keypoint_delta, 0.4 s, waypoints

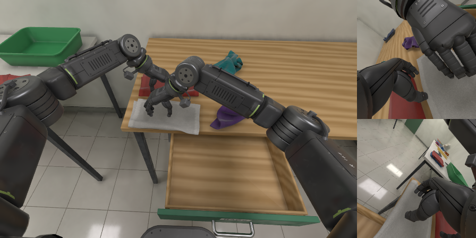R -65 447 371, 0 100 0, -99 0 10, 50, tips 13 8 105, 18 70 105, 3 71 105, -10 71 102, -23 73 92. L -64 444 477, 0 100 -1, -100 0 -4, 49, tips 12 -9 105, 18 -70 106, 4 -71 105, -10 -71 102, -23 -72 92. Base. Head 2 52. Camera 1324, 0 79 61, 100 0 0

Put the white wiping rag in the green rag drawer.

R496558501501501501501501501t500500500i500500500m500500500r500500500l500499500 L503562499504501502495501502t500500500i500500500m500500500r500500500l500500500 B500500500
